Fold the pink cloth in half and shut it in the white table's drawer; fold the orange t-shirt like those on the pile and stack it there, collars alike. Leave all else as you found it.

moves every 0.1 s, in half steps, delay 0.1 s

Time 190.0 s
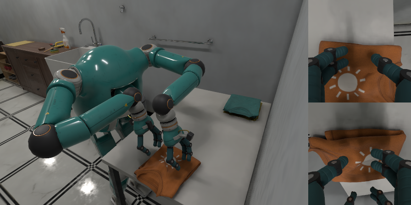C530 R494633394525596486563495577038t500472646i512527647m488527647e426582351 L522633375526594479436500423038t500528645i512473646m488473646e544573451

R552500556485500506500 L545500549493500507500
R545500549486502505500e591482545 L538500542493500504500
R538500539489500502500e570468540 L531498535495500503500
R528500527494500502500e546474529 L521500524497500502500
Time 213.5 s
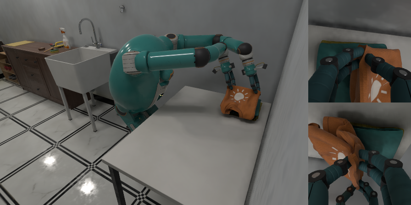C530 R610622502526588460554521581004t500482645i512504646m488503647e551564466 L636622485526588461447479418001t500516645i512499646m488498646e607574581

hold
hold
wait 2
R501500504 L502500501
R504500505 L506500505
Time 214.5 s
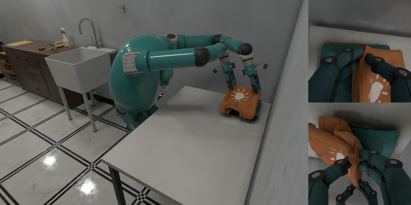C530 R612623504526588460554521582004t500482645i512504646m488503647e552565469 L638623487526588460446479418001t500516645i512499646m488498646e607575582

R516506518 L518506518498500499500
R516506518499498498500 L518506518499500496500
R515506516 L517506516
R513508517 L515508514498500499500
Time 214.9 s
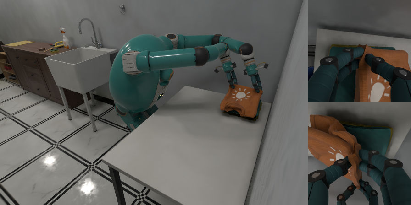C530 R615623508527587459554521581004t500482645i512504646m488503647e552566475 L642624490528587459446479418001t500516645i512499646m488498646e607575586

R513510517498500499500 L515510516
R511512518 L513512517498500499500
R511514518498500499500 L513514515
R513516515498498499500 L513516515498500499500
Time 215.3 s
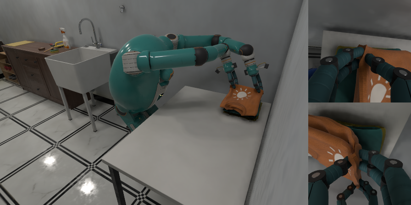C530 R618626511528586458554522581004t500482645i512504646m488503647e552568481 L645626494529586458446479419001t500516645i512499646m488498646e606577589

R510516514498498499500 L512516513
R508514512 L510514512
R505512509 L506510507498498501500
R504508505 L504508505
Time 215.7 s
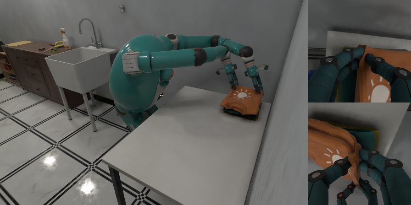C530 R621629514529586457554523581004t500482645i512504646m488503647e552570486 L647629497529586457446478419001t500516645i512499646m488498646e606578592

hold
hold
hold
R501504502498500499500 L500506500
R502510501496500499500 L502510501498500501500
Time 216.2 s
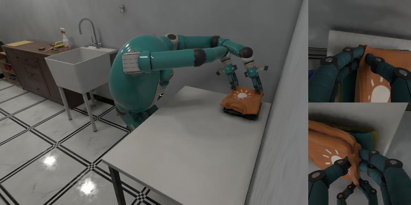C530 R621630515529586457554522581004t500482645i512504646m488503647e552571487 L648630497529585457446477419001t500516645i512499646m488498646e606579593

R503514503496500501500 L503514503496500501500
R503514503496500501500 L503514503
R501514502496500501500 L502514501496500499500
R501512502496500501500 L502512501
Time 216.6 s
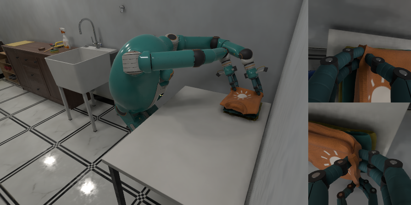C530 R622632515529584455554525581004t500482645i512504646m488503647e552573491 L648632498529585455446476419001t500516645i512499646m488498646e606580594

L501508502498500501500
hold
hold
hold
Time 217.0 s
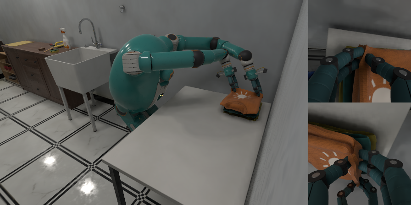C530 R622634515528584453554526580004t500482645i512504646m488503647e551574492 L648634498529584454446474420001t500516645i512499646m488498646e605581595

Rt500513495i500493497m500491496 Lt500473485i500520487m500518489
Rt500495500i500514501m500514501 Lt500496497i500493499m500493500
Rt500474501i500533502m500535502 Lt500524502i500465502m500467503
Rt500466500i500538501m500540501 Lt500536501i500451500m500460502
Rt500470499i500534499m500532499 Lt500539500i500455499m500463500
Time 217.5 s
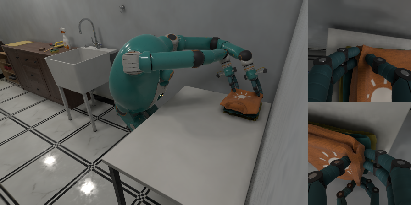C530 R622634515528584453554526580035t500470646i512522648m488521649e551574492 L648634498529584454446474420024t500525645i512483648m488482648e605581595

Rt500485499i500522498m500523497 Lt500520499i500474498m500474498
Rm500512498 Lt500506499i500491498m500486498
Ri500505499 Li500498500
Lm500498500
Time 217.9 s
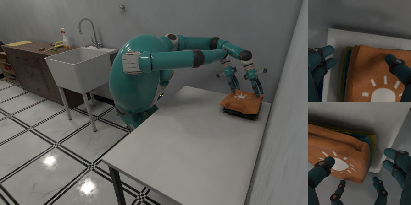C530 R622634515528584453554526580084t500448646i512550647m488549647e551574492 L648634498529584454446474420085t500553645i512450646m488451647e605581595

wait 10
R501500502 L502498499
L502496501
R501496504 L501494502
R501492504 L501492504
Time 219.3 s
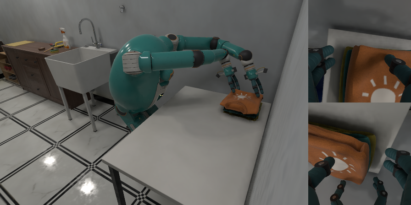C530 R622634516528584453554526580085t500448646i512551647m488550647e551574493 L648634498529584454446474420085t500552645i512449647m488450647e605581595

R501490504502498499500 L501490502
R501488502 L501488502
R500486500501500498500 L500484500502500499500
R498482499503500497500e504480484 L498482501504500499500
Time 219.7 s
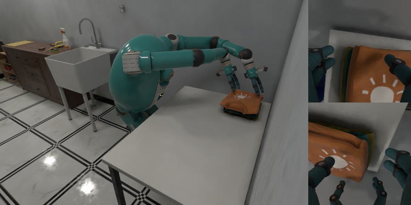C530 R622632516529584454553525581085t500448646i512551647m488550647e551573492 L649631499529584454446475420085t500552645i512449647m488450647e606580595

R493478498506500498500 L496480501506500498500
R491474498506500498500 L494474502506500498500
R489472499505500496500 L494470500505500496500
R487470500505500496500 L492470500505500496500
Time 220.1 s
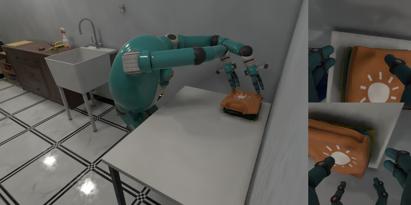C530 R621627516531585457553522582085t500448646i512551647m488550647e552569488 L648627499530585457446478419085t500552645i512449647m488450647e606578594

R487470500506502498500 L492470500506500498500
R489474499504502499500 L494474502504500499500
R491482498502500499500 L496480501
R494488500 L496490501502500499500
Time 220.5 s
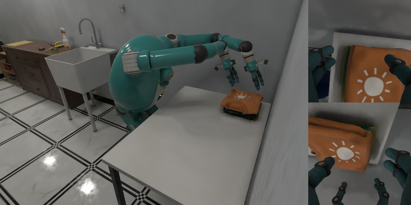C530 R618621516532586460554518582085t500448646i512551647m488550647e552565483 L646621499532586460446482418085t500552645i512449647m488450647e606574594

hold
hold
hold
R498496499t500493500i500507500m500508500 L501494502t500508500i500492500m500492500
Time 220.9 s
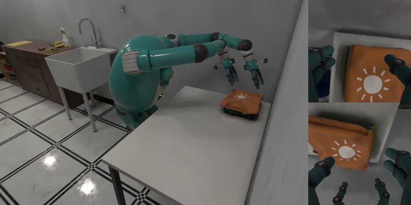C530 R617620516532586461554517582085t500448646i512551647m488550647e552564482 L646620499532586461446482418085t500552645i512449647m488450647e606573593

R496490499501500498500t500485500i500515500m500516500 L497488505501500498500t500517500i500484500m500483500
R489480497503500497500t500480501i500518501m500518501 L494478508t500522501i500478500m500478500
R480474497503500497500m500514500 L491472513503498497500t500516500
R474468495503500497500t500493500i500511499m500510499 L489464518503498497500
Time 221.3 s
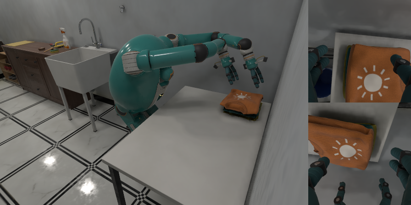C530 R616617516533586461554516583112t500435646i512563647m488564647e552563479 L645617500533586461445484418115t500567646i512435647m488435647e606572594

R467464493503500497500t500495499i500506499e494470464 L484462523505500494500
R459464489505500496500t500497499 L482460530505500494500t500501500e493470527
R455468488505500496500 L478464531505500496500
R453472489503500497500m500501500 L477468534503500497500
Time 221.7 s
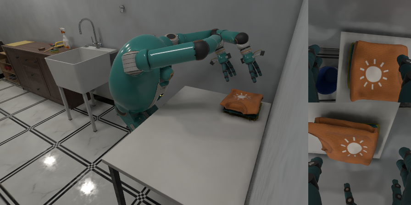C530 R609610515536586464554512583126t500425646i512574646m488573647e551557471 L642609505536586464445488417126t500575646i512426647m488426647e605567599

R450476487503502497500 L476474538505500496500
R446474485505502494500e485474456 L474472541505500494500
R440476480505500494500e481462458 L471474544503500495500
R433480478503500497500e479462456 L466476547503500495500
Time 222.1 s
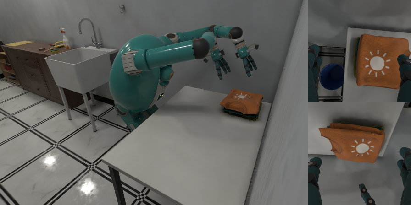C530 R598604512539586467555507583126t500425646i512574646m488574646e549553462 L637603513539586467445493417126t500575646i512426647m488426647e603562606

R429484477503500497500e474456460 L463482552505500496500e480476545
R426480474503500497500e469452459 L462480557505500496500e477470549
R423484472503500497500e469460457 L461482557505500496500
R428492475503500497500 L465492552503500497500
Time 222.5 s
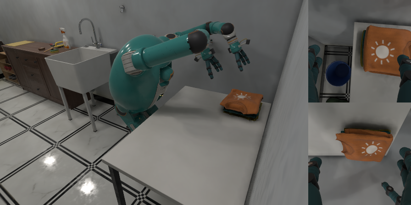C530 R583600507543585469555503584126t500425646i512574646m488574646e543543453 L629597524543585469445497417126t500575646i512426647m488426647e598557616

R440494480 L471492544503500497500
R458496485502502499500 L479494533
R474498489 L488498522502500499500
R488498493 L495500510
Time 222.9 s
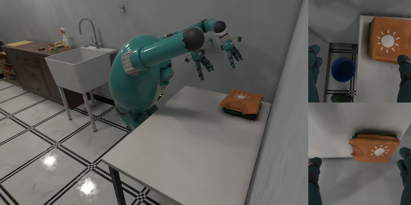C530 R570599502544585471555500584126t500425646i512574646m488574646e539540446 L622596534544585471445500416126t500575646i512426647m488426647e593555625

R496500499500500500500
hold
hold
E499501
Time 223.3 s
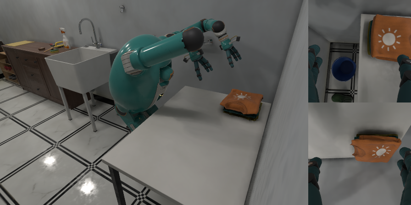C530 R568599502545585471555499583126t500425646i512574646m488574646e538539445 L622596535545585471445500416126t500575646i512426647m488426647e592555626

E483508
E454520
E419535
E390548
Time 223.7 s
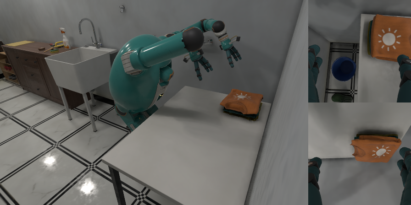C530 R568599502544585471555500583126t500425646i512574646m488574646e538539445 L622596535545585471445500416126t500575646i512426647m488426647e592555626

E375554
E376553
E395545
E428531
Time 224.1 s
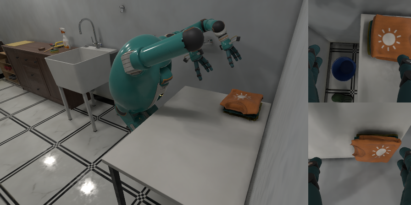C530 R568599502544585471555500583126t500425646i512574646m488574646e538539445 L622596535545585471445500416126t500575646i512426647m488426647e592555626

hold
hold
hold
hold
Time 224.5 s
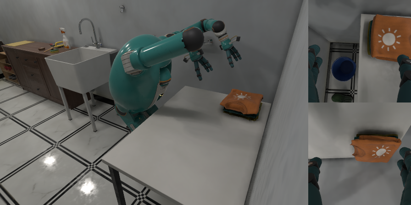C530 R568599502544585471555500583126t500425646i512574646m488574646e538539445 L622596535545585471445500416126t500575646i512426647m488426647e592555626

hold
hold
hold
hold
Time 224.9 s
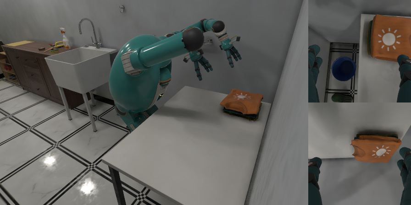C530 R568599502544585471555500583126t500425646i512574646m488574646e538539445 L622596535545585471445500416126t500575646i512426647m488426647e592555626

hold
hold
hold
hold
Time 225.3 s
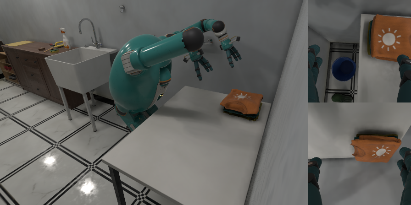C530 R568599502544585471555500583126t500425646i512574646m488574646e538539445 L622596535545585471445500416126t500575646i512426647m488426647e592555626

done
